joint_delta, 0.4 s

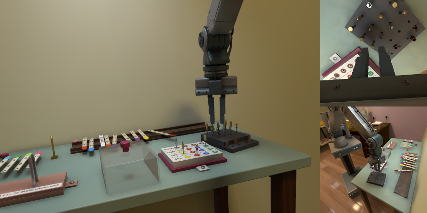R joints -9 45 5 85 -5 50 23, 635 124 80, 0 0 -100, -14 -99 0, 16. Torso joints 560. Camera -25 176 232, 97 16 -16, 15 -99 -8

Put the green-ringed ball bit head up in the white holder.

R499508498501499490501500
